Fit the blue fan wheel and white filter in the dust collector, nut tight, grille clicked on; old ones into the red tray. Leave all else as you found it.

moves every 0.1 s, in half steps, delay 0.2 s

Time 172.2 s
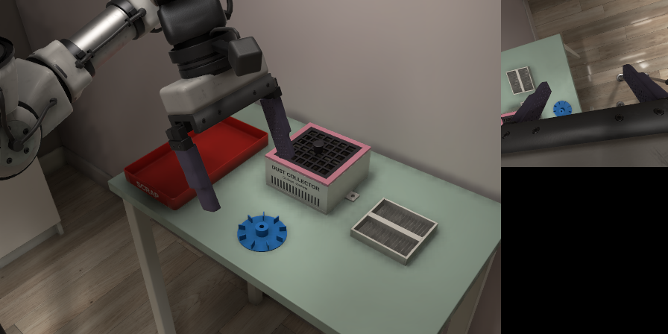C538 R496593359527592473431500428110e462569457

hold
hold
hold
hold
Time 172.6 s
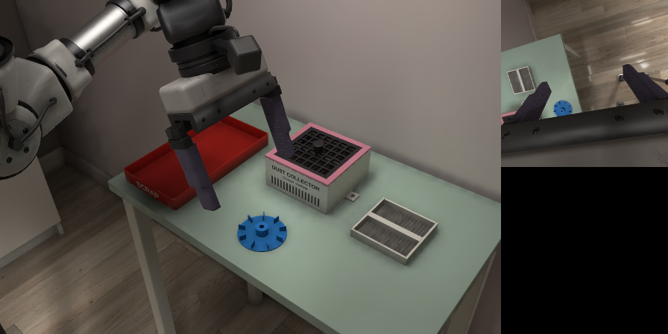C538 R495593358528592473431500428110e461569457

R500500500
R503504509500496500500
R507510519501490503500
R514516536503482503500
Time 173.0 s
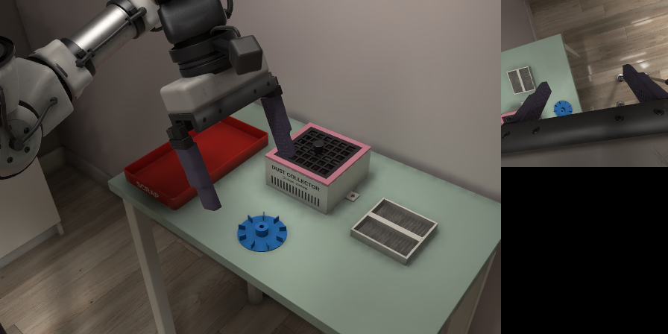C538 R495593359528592474431500427110e461569458

R521524553505476504500
R527530569505470504500
R529534576506466502500
R528536578506464502500
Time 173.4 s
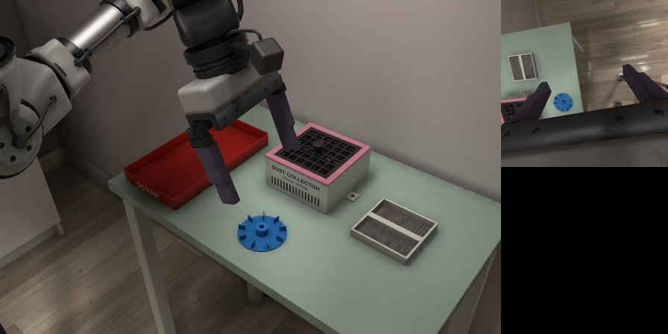C538 R499598369529594481445501417110e455570462

R526536577506464502460
R526536577506462500460e462508520
R524536577507462498460e465510518
R522538578507464498500
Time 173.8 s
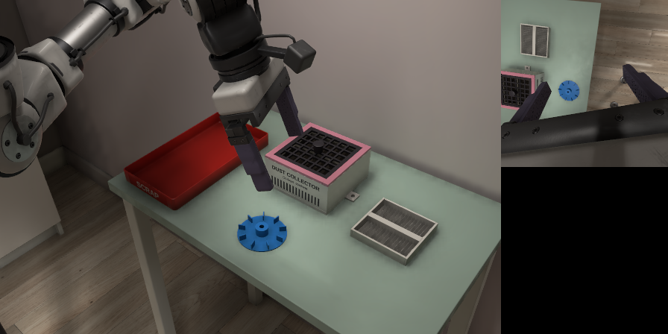C538 R505606386532595493469504405110e446572467

R520538577506464495500
R520538577506464495460
R520538577506464494460
R520536577504464493471
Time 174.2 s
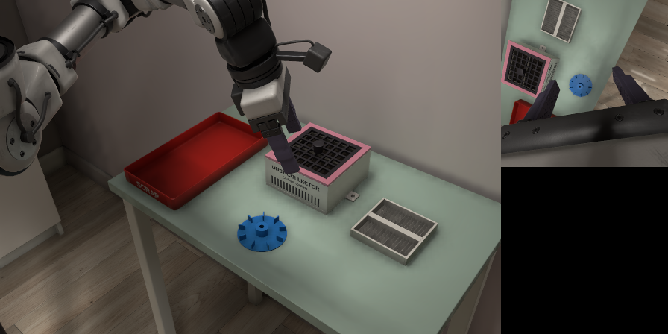C538 R510614402534594506496508400067e438574471

R518536575505464491500
R518536575505464491500
R518536575504464489500
R520534576504464489500
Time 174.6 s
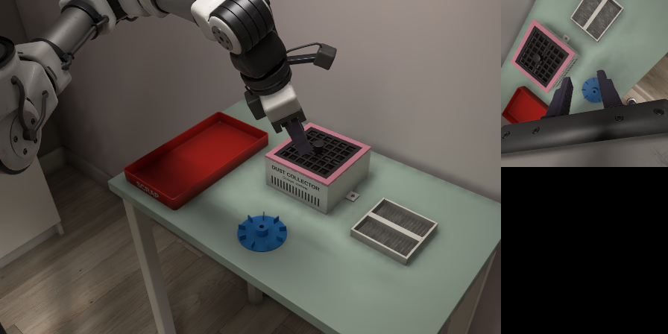C538 R514622419536591518523511403038e431576473

R520534576504466487500
R518534575504466487500
R518534575504466487500
R521534574503466484500e487532507
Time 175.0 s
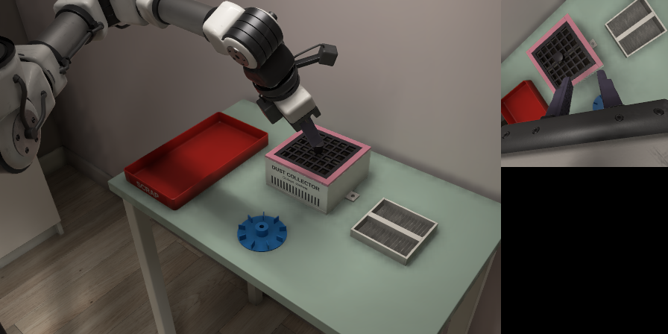C538 R519630435538587530548509413038e427580475

R521534574503468482500
R518530569503470482500
R517526560503474484500
R512520543501482490500
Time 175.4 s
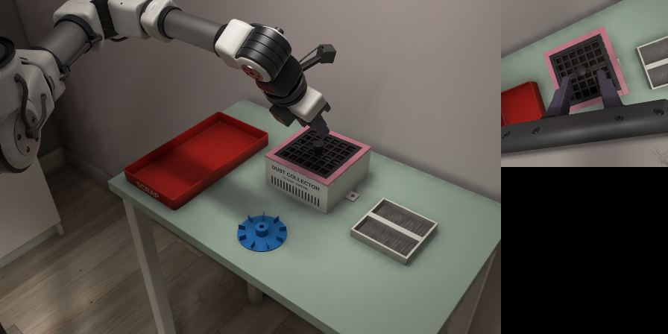C538 R523637450540582541568504427038e425586476

R506512527502488494500
R503504511501494496500
hold
R500500500
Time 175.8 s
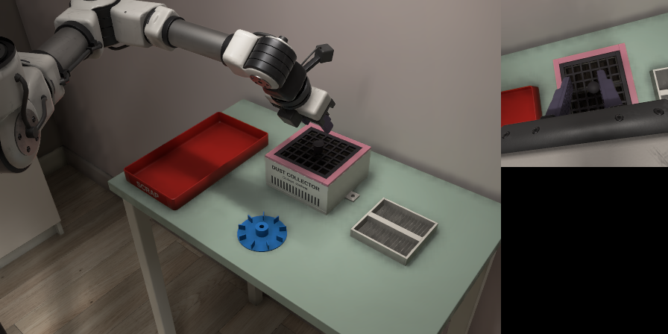C538 R525640457540580546575500434038e424589476

hold
R500502500
R501506496
R502514494
R502526488500502500500
R502534486
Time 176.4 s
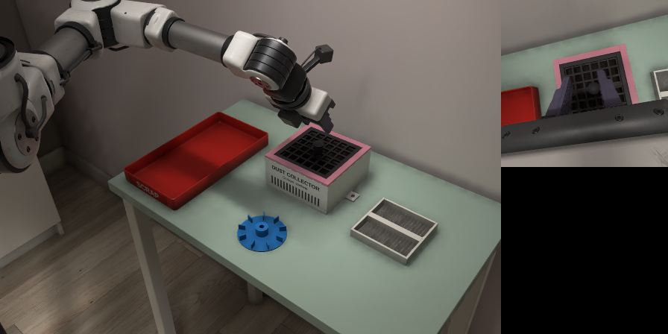C538 R525640457540579546575500434038e425590476

R502538488
R502536492
R501528496
R500518500
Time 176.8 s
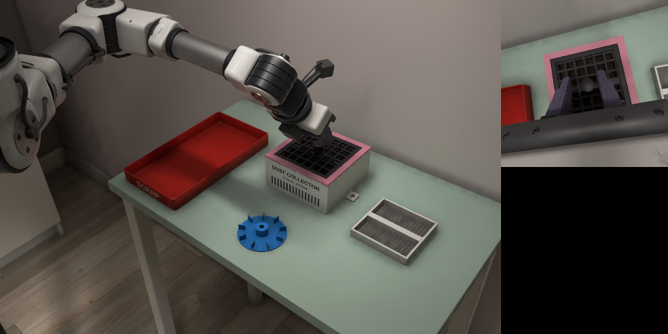C538 R525648454540579545575500433038e426594476

hold
hold
R500500500500500500462
hold
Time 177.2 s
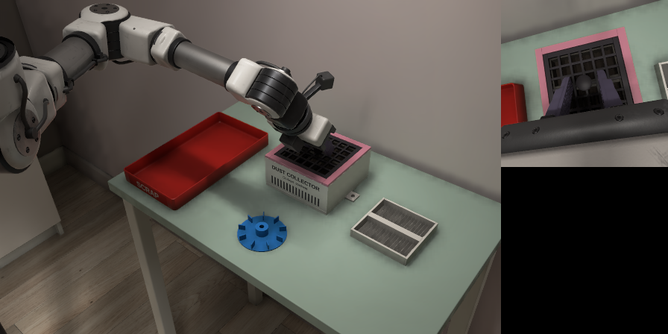C538 R526651454541579545575500433038e426595476

hold
hold
hold
R500500500
hold
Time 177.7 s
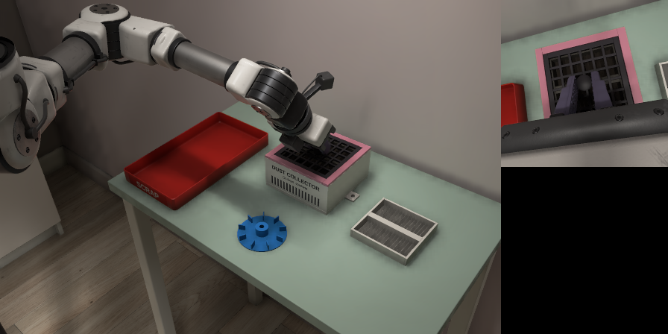C538 R525651454540579545575500433021e426595476

hold
R500494500
R500488500
R500480500
R500472500
R500466500
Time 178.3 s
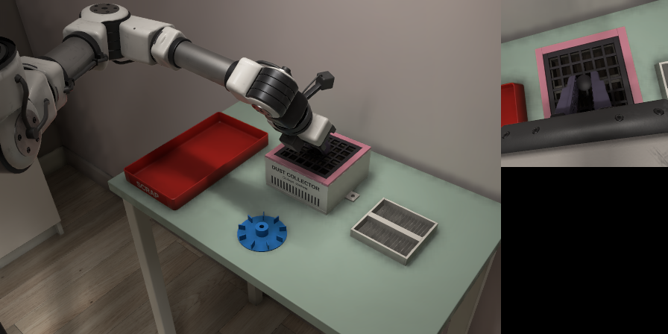C538 R525651454540580545575500433021e426595476

R497472497
hold
hold
hold
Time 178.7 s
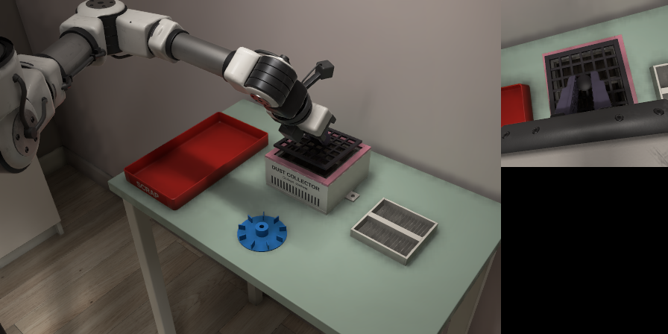C538 R526646454541579545575500433021e426593476

hold
R500500500
R500498500
R500488500
R499478496499502502500
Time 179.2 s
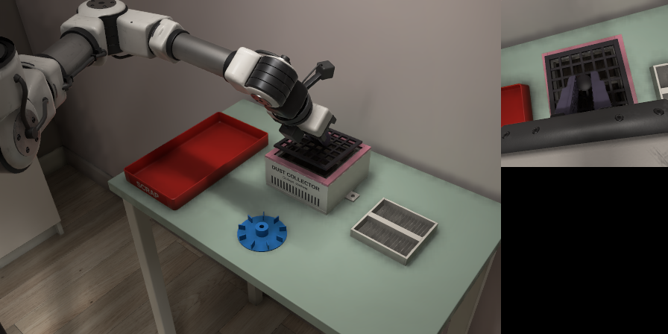C538 R526646454541579545575500433021e426593476

R498466485499510504500
R498462472496520507500
R499474462495528511500
R500494454495534511500
